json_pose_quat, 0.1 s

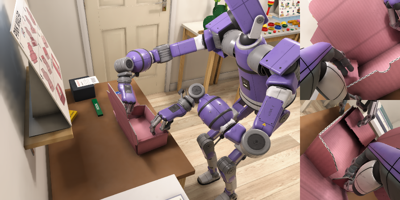R 637 -116 846, 32 3 -95, -6 100 1, 0, tips 14 42 124, 23 53 125, 5 56 125, -10 41 62. L 545 61 854, 38 5 -92, -92 -12 -38, 52, tips 15 -13 124, 23 -80 125, 6 -81 125, -10 -40 66. Base. Camera 892 691 1538, -35 -73 -59, -91 41 2
{"right": {"position": [0.637, -0.116, 0.846], "rotation": [0.162, -0.030, 0.986, 0.008], "gripper": 0.000, "thumb": [0.014, 0.042, 0.124], "index": [0.023, 0.053, 0.125], "middle": [0.005, 0.056, 0.125], "ring": [-0.010, 0.041, 0.062]}, "left": {"position": [0.545, 0.061, 0.854], "rotation": [0.148, -0.737, 0.647, -0.128], "gripper": 0.052, "thumb": [0.015, -0.013, 0.124], "index": [0.023, -0.080, 0.125], "middle": [0.006, -0.081, 0.125], "ring": [-0.010, -0.040, 0.066]}, "base": [0.000, 0.000, 0.000]}

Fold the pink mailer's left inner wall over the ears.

{"right": {"position": [0.631, -0.111, 0.837], "rotation": [0.161, -0.029, 0.986, 0.008], "thumb": [0.018, 0.066, 0.112], "index": [0.021, 0.042, 0.120], "middle": [0.005, 0.042, 0.118], "ring": [-0.010, 0.041, 0.059]}, "left": {"rotation": [0.147, -0.738, 0.646, -0.128], "gripper": 0.051, "middle": [0.006, -0.078, 0.125], "ring": [-0.010, -0.040, 0.065]}}
